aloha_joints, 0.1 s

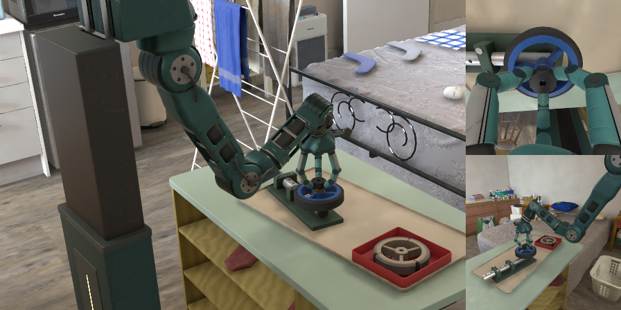R joints 0 20 101 29 -92 139, 517 55 123, 0 0 -100, -65 -76 0, 34, tips 0 -26 152, 22 12 152, -22 13 152. Torso joints 706. Base. Camera -615 -1295 998, 49 77 -41, 82 -57 -7
[-0.002, 0.345, 1.757, 0.511, -1.602, 2.431, 0.23, 0.000, -0.026, 0.152, 0.022, 0.012, 0.152, -0.022, 0.013, 0.152, 0.706, 0.000, 0.000, 0.000]

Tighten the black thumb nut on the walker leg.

[-0.044, 0.309, 1.818, 0.335, -1.507, 2.689, 0.13, 0.000, -0.017, 0.149, 0.014, 0.009, 0.148, -0.012, 0.007, 0.148, 0.706, 0.000, 0.000, 0.000]
